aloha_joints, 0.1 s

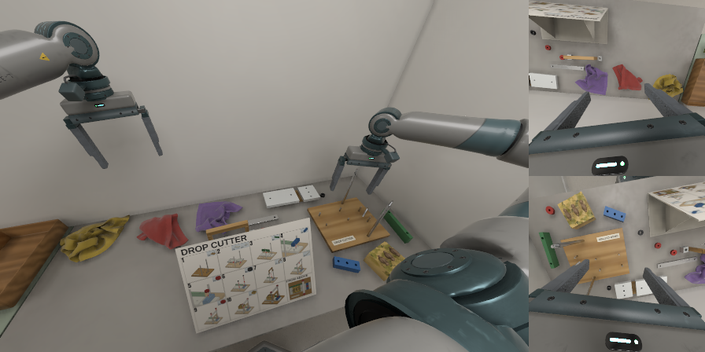R joints 30 98 -34 117 98 -82 54, 403 -552 1106, 2 7 -100, 52 85 6, 128. L joints 106 20 -87 74 -77 102 -124, 683 99 1285, 0 0 -100, 0 100 0, 128. Torso joints 835. Base. Camera 131 -42 1570, 68 -35 -64, -46 -89 0
[1.855, 0.346, -1.521, 1.287, -1.352, 1.783, -2.169, 1.00, 0.525, 1.706, -0.585, 2.045, 1.702, -1.425, 0.945, 1.00, 0.835, 0.000, 0.000, 0.000]

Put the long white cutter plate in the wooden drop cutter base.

[1.855, 0.346, -1.521, 1.288, -1.352, 1.783, -2.169, 1.00, 0.629, 1.612, -0.726, 2.042, 1.607, -1.433, 1.080, 1.00, 0.835, 0.000, 0.000, 0.000]
